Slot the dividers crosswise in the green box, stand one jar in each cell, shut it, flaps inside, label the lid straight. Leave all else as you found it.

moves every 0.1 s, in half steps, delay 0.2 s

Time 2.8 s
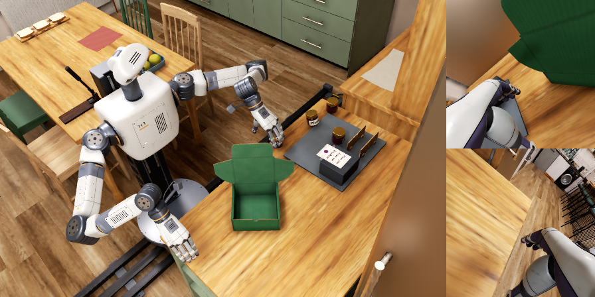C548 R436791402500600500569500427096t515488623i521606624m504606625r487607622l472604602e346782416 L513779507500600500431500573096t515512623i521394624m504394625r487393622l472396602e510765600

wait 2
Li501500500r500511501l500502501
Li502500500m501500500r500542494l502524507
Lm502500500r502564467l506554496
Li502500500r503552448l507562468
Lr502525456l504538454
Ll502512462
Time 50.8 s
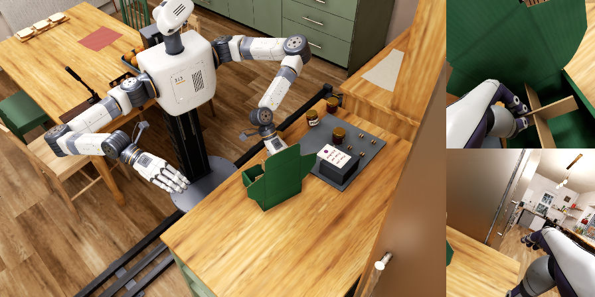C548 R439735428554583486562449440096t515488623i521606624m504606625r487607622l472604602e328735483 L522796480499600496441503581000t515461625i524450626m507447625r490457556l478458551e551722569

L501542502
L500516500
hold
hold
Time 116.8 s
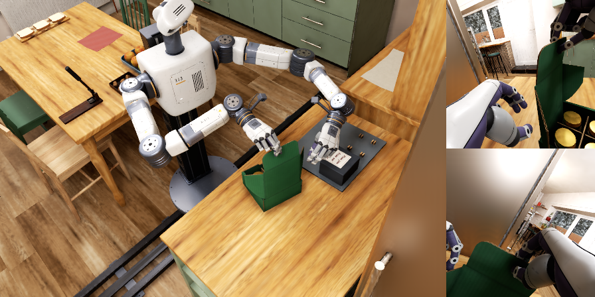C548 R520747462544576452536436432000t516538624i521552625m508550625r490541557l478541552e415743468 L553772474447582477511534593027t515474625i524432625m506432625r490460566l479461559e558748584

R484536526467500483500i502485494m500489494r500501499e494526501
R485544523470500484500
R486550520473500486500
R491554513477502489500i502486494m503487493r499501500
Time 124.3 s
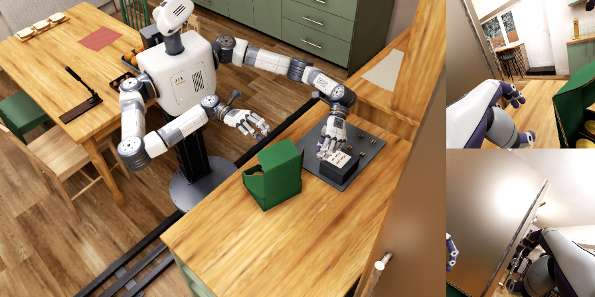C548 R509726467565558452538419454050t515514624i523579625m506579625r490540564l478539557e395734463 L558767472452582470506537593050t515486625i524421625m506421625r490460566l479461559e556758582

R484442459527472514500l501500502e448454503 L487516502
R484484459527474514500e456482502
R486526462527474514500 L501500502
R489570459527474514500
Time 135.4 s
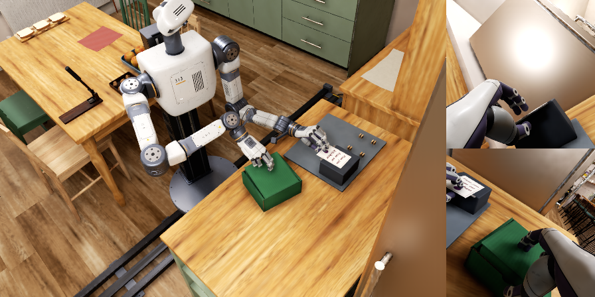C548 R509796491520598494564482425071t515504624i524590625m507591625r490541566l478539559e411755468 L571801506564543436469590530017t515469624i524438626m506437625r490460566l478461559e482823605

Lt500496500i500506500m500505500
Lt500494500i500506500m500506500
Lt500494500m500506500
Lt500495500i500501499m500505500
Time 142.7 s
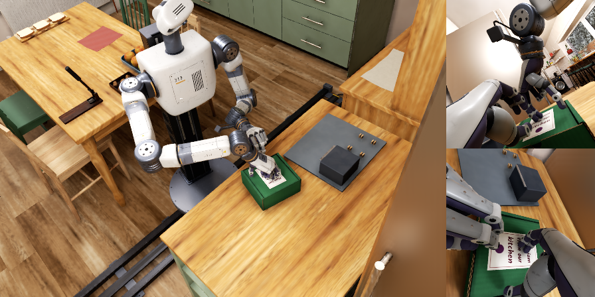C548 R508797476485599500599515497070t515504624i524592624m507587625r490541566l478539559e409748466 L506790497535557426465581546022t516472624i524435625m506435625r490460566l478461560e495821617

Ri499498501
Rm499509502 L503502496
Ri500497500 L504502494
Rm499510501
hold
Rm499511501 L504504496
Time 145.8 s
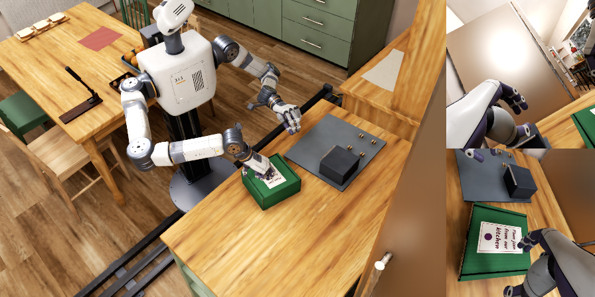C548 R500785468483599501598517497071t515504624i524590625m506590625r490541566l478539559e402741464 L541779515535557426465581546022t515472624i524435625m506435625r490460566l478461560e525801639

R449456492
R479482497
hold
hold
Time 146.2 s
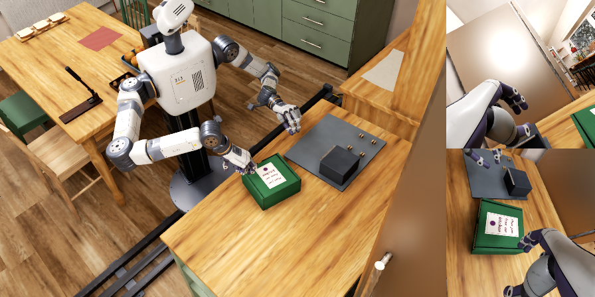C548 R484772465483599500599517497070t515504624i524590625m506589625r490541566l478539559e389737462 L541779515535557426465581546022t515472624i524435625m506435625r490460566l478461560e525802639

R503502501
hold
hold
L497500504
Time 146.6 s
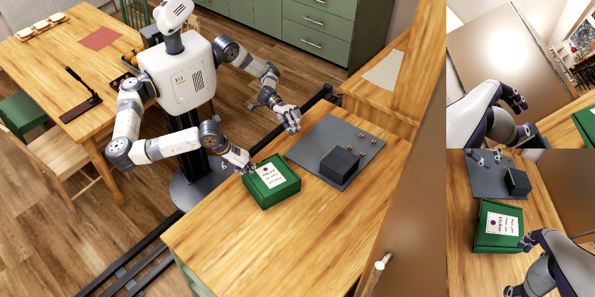C548 R484772465483598501598517497070t515504624i524590625m506589625r490541566l478539559e388737462 L542779515535558426465581547022t515472624i524435625m506435625r490460566l478461560e525802639

hold
hold
hold
hold
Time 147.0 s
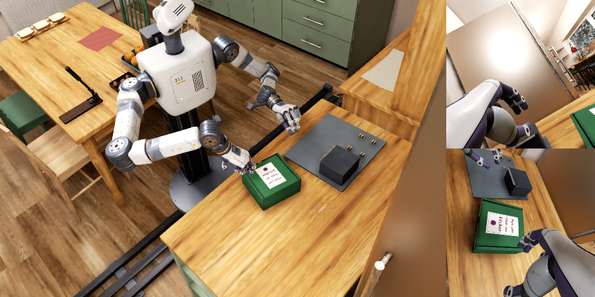C548 R484772465482598501598518497070t515504624i524590625m506589625r490541566l478539559e389737462 L541779515535558426465581547022t515472624i524435625m506435625r490460566l478461560e525802640

hold
hold
hold
hold
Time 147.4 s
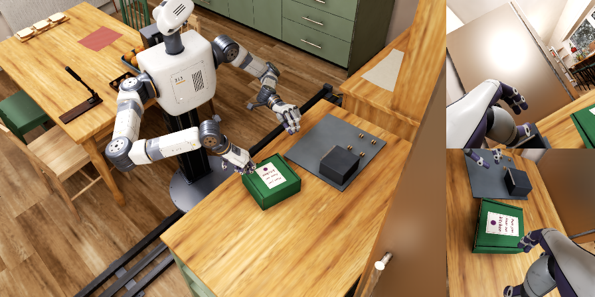C548 R484772465483598501598518497070t515504624i524590625m506589625r490541566l478539559e389737462 L541779515535558426465581546022t515472624i524435625m506435625r490460566l478461560e525802640

hold
hold
hold
hold
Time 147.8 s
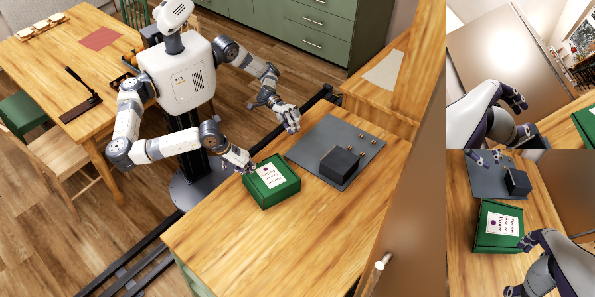C548 R484772465483598501598518497070t515504624i524590625m506589625r490541566l478539559e389737462 L541779515535558426465581546022t515472624i524435625m506435625r490460566l478461560e525802640

done
